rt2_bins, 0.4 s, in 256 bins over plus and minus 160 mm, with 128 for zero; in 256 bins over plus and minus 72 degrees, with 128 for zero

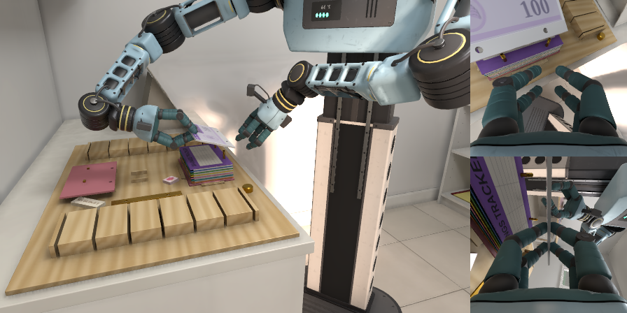R 309 -295 925, -64 72 -27, -21 17 96, 0, tips 19 -6 130, 19 7 131, -19 6 131, -19 -6 131. L 174 -219 886, 6 -70 -71, -91 -34 25, 19, tips 19 18 131, 19 -18 131, -19 -18 131, -19 18 131. Base. Camera 894 213 1140, -79 -51 -34, -54 84 -2

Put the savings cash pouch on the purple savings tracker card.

0 125 123 114 131 131 128 255 128 128 128 128 128 128 128 128 128 128 128 128 128 128 128 128 128 128 210 128 128 128 128 128 128 128 128 128 128 128 128 128 128 128
